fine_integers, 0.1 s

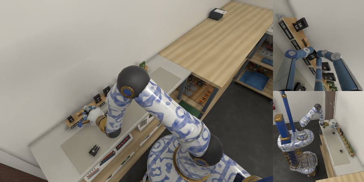R 628 155 88, 95 2 -31, 21 -79 57, 19, tips 0 -25 147, 2 1 143, -21 13 148. Base. Camera 101 283 793, 45 -45 -77, -73 -69 -2
62788,15538,8811,21608,7569,15755,1877,0,-2477,14662,233,126,14268,-2081,1337,14788,0,0,0

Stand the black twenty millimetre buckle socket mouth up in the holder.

65096,18308,8575,21608,5450,17036,1622,0,-2333,14612,250,55,14236,-1995,1157,14754,0,2,1
